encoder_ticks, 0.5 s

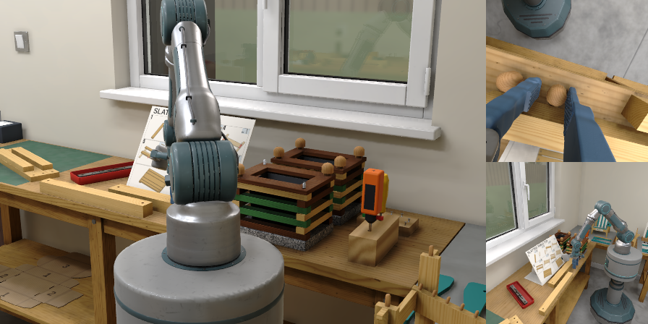R joints -25 42 110 0 29 44, 499 214 18, -1 0 -100, 33 94 -1, 45. Torso joints 133. Base. Camera -1107 -351 647, 94 22 -27, 23 -97 0
1768,2521,3295,2045,2379,2551,45,133,0,0,2048

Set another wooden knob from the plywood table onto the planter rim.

1770,2523,3295,2044,2378,2549,18,133,0,0,2048
